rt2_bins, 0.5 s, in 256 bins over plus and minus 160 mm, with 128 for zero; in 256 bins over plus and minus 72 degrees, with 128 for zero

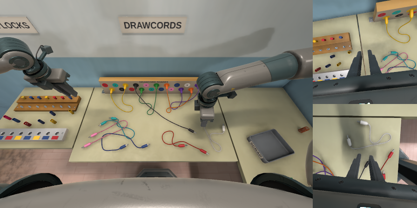R 403 -231 98, -4 -22 -98, -99 15 0, 26. L 505 408 188, 21 0 -98, 0 -100 0, 20. Base. Head 0 56. Camera 126 2 665, 56 0 -83, 0 -100 0

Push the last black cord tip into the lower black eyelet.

0 123 153 91 129 127 103 203 116 173 138 128 128 128 215 128 128 128 128 128
